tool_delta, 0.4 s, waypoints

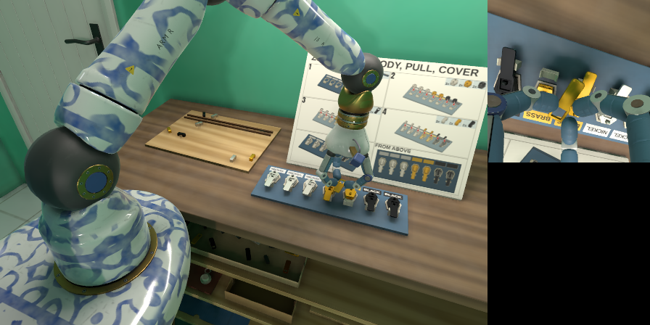R 208 451 561, -4 100 -7, -82 1 57, 18, tips 0 -20 133, 11 7 132, -15 9 132. Base. Camera 496, -1 57 82, 100 2 0

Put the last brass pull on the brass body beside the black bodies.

R502477507500500479497t500502499i500498499m499498499 B500500500
